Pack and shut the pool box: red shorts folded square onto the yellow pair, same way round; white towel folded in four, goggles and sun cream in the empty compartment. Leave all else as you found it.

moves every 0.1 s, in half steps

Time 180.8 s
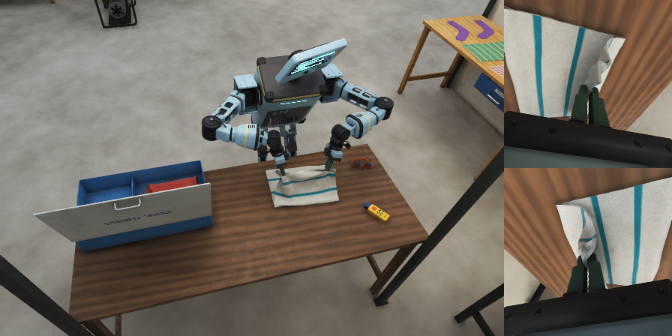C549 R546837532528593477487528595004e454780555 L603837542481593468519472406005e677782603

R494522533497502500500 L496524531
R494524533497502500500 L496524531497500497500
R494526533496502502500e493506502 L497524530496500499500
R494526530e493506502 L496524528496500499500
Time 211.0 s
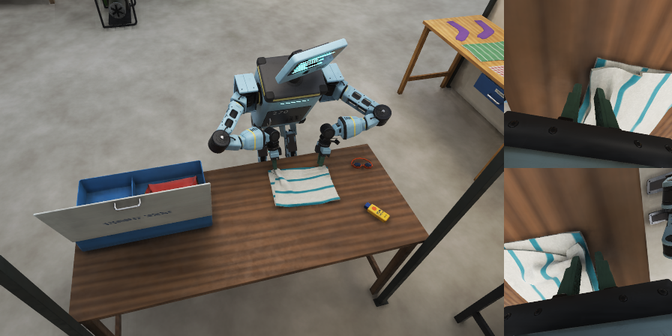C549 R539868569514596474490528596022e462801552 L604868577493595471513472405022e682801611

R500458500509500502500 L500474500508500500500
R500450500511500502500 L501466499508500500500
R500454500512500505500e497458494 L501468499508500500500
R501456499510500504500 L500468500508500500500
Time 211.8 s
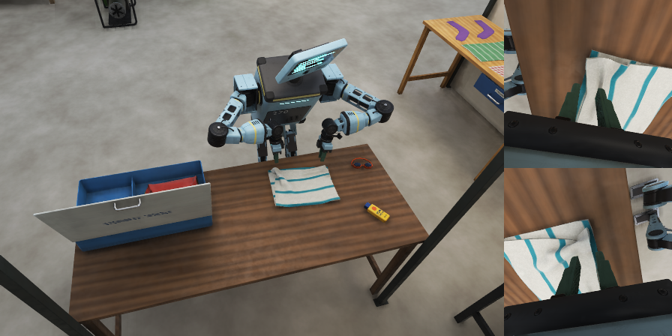C549 R539850568510598485489516598025e461787551 L604855577494598482513483402026e681791608

R507466487503500503505 L497470497504500498503
R511466483503500503500 L497468497504500498500
R512466481503500503500 L496468496504500498500
R512466478503500503500 L494468495504500498500
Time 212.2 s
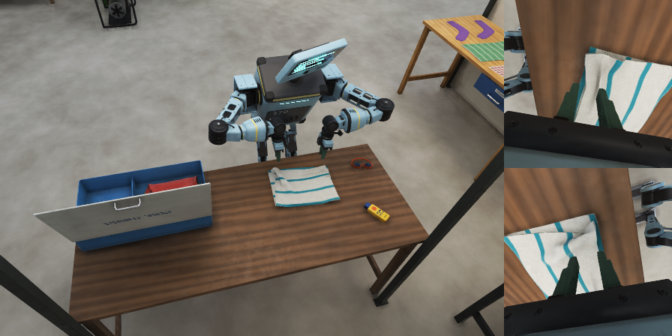C549 R541843565508599488488513598030e462783551 L604848577495599485513486402029e680787607

R513466477503500503504e510474498 L493470496504500498504e490474488
R516468474503500503500e514474497 L493470496504500498500
R517470472504500501500 L491470498504500498503
R519470468504500501500 L490470496504500498500
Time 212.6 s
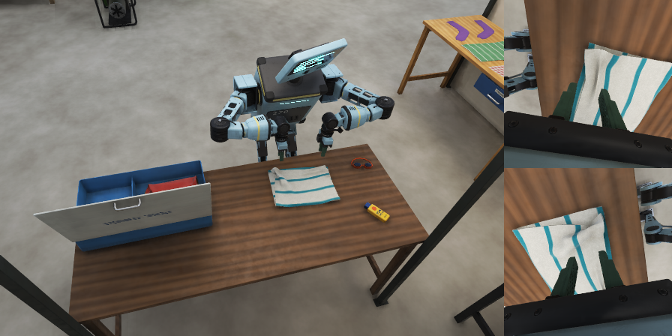C549 R544836559506599491488510599034e465778550 L602841576496599488512489401036e678782604

R520470467503500503505 L488470495504500498500
R521472465503500503500 L487468493504500498500
R521474462503500503500 L487470493504500498505
R524474459503500503500 L487470493504500498500
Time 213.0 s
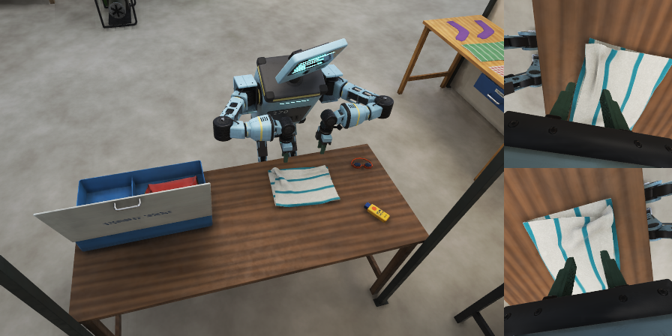C549 R549829552504600493488507599039e469775549 L599835575498600492512492401041e675778601

R525474458503500503504 L486470495506500500500
R527476456503500503500 L484472494506500500500
R528480455 L484472494504500498505
R529480451501500501500 L483472492504500498500
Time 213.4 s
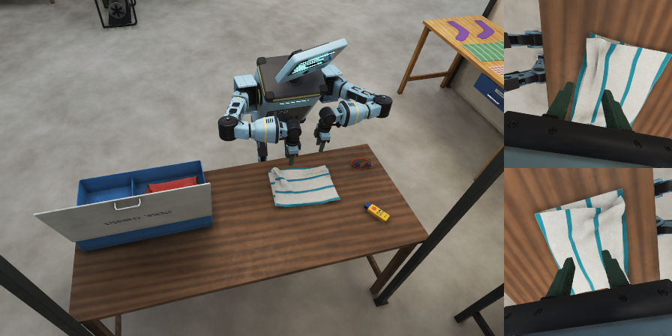C549 R555824542503600496488504599043e476774547 L596828574498600495512495401046e671775598

R529480451503500503504 L483472492504500498500
R530482449503500503500e542486495 L481472494504500498500
R533484446503500503503 L481470494504500498505
R535486445 L480472492
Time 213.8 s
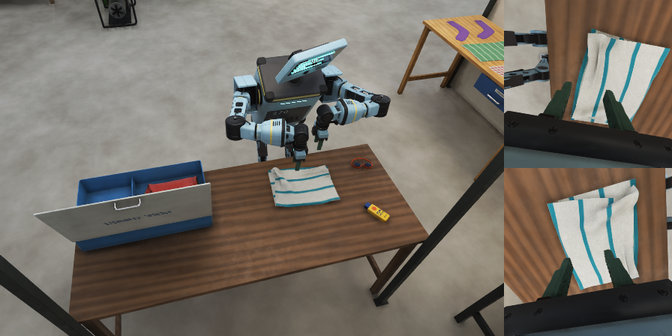C549 R561820531501600499488501599050e485771546 L592822572500600498512498401051e666771595

R532490448501500501500 L481474491503500500500e477478490
R520496467 L488484495
L496494499501500499500
R500502500
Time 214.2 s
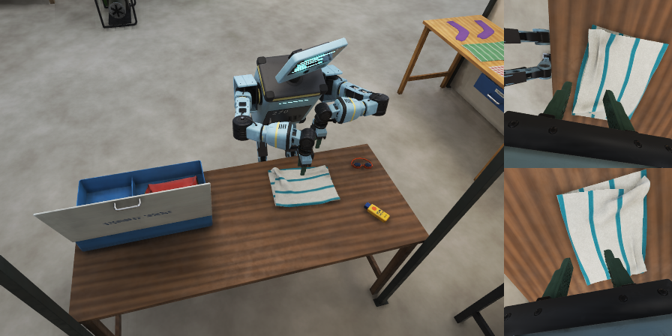C549 R566819524500600500487500599050e492771546 L590818571500600500512500401051e663768593

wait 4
L501500499
hold
hold
hold
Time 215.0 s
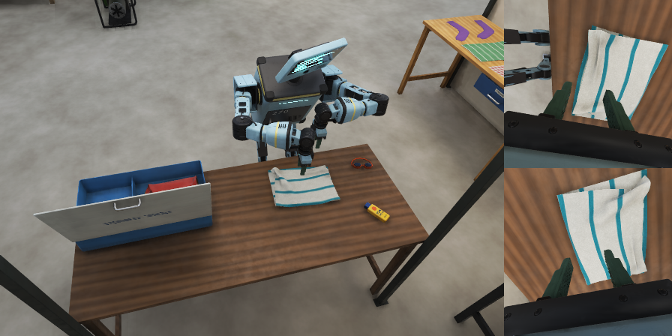C549 R566819524500600499488501599050e492771546 L590818571500600500512500401051e663768593

R507518490501500501500 L484518499497498500500
R515534481504500501500 L472534498
R519544479504498501500 L467542497497498500500
R516542480503498500503 L469540496496498499503
